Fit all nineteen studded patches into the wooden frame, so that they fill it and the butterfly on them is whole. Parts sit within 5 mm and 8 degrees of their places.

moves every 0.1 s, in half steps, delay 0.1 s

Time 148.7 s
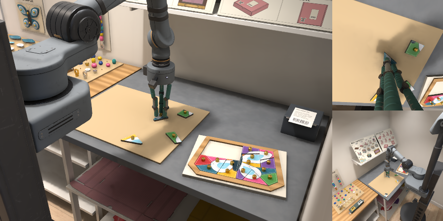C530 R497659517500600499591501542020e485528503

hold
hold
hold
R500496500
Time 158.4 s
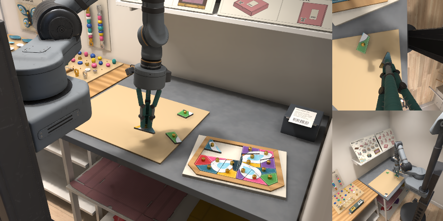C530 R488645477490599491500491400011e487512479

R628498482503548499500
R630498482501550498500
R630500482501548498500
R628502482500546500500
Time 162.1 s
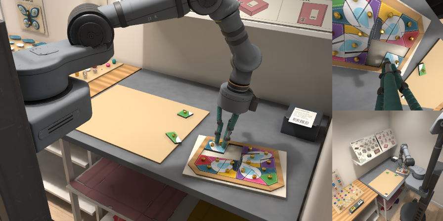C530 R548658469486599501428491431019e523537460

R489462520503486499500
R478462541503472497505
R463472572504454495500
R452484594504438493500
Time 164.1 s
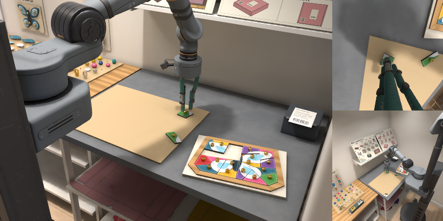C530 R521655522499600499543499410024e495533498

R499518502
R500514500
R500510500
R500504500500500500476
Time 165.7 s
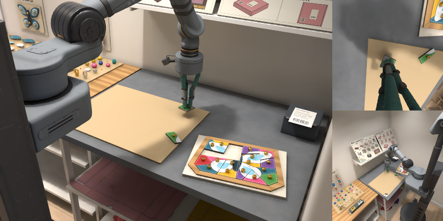C530 R522649520499600500533500406011e495528495

R532486448499572502500
R537496445497576501500
R539502446498576499500
R537502445500578500500
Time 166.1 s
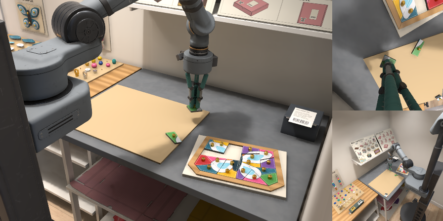C530 R529645509499600500481500402011e499524487

R536500444500578500500
R536500443498576499500
R536500444498576499500
R537500445501576498500
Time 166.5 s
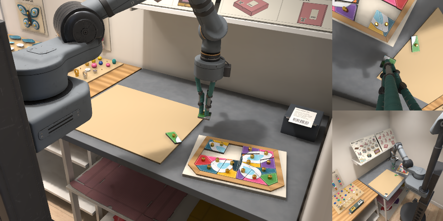C530 R537646497499600500429499429011e505525479

R537500445501576498500
R536500444500576500500
R536500444500576500500
R537500445500578500500
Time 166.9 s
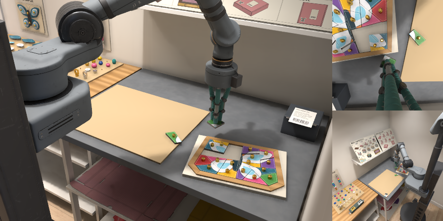C530 R546646485499600501402499481011e509526471

R537498445498578499500
R536500444500576500500
R534510450500570500500
R530520455500562500500
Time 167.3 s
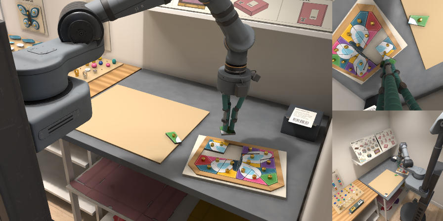C530 R554646472499600501408499539011e513528463

R521530469500544500500
R512536483500524500500
R506532494498510499500
R503524499
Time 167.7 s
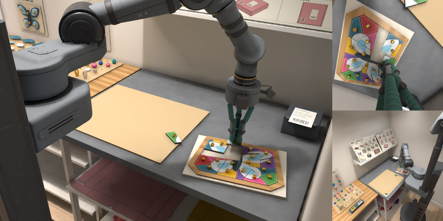C530 R558652465499600501427498568011e518534458

R499512502501500498500
R500504500
hold
hold
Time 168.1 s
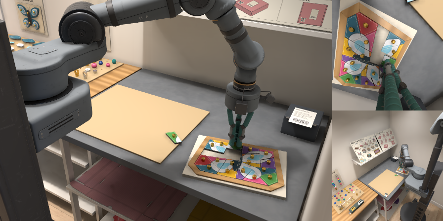C530 R558655465500600501428499569011e518537458

hold
R500502500
R500506500
R500508500
R500508500500502500500
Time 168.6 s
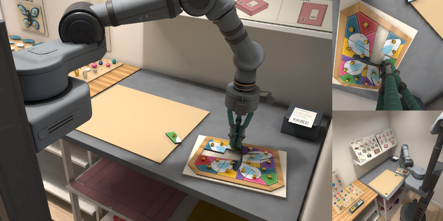C530 R559656465500600501428499569011e519537458

R500510500
R500508500
R501504503
R501502504
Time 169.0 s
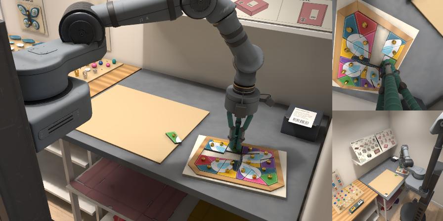C530 R558658465499600501428499570011e519539458

R501502504
R501502503
R500502500
hold
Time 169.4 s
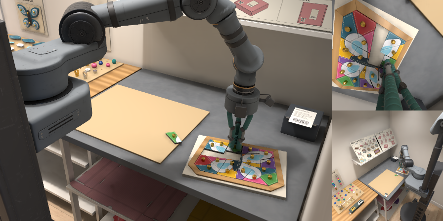C530 R559658466500600501428499570011e519539459

hold
R500502500500500500510
R500502500500500500508
hold
hold
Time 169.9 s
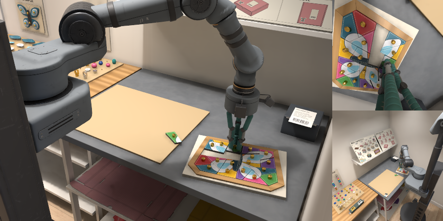C530 R559658466499600501428499570018e519540459

hold
hold
R500492500
R498478499
R489466503500492500500
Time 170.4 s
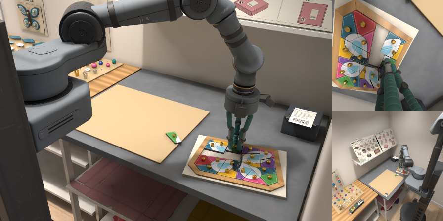C530 R559658466500600501428499570019e519539459

R474460508499482502500
R452464518499468502505
R426478526500452500500
R406490530500440500500
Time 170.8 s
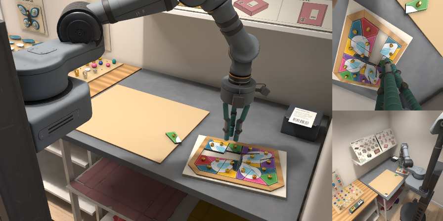C530 R553650468499600501419499559019e514530460

R398496533500434500500
R396500535499432502500
R396502533497432501500
R401502532499434502500
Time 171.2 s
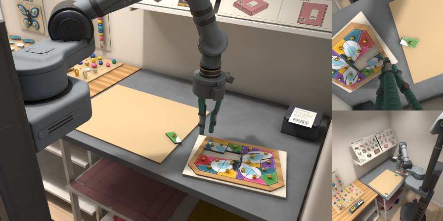C530 R531648475500600501401500514024e503522467

R408504530499438502500
R429512523499454502500
R454522516499470502500
R478526509499484502500
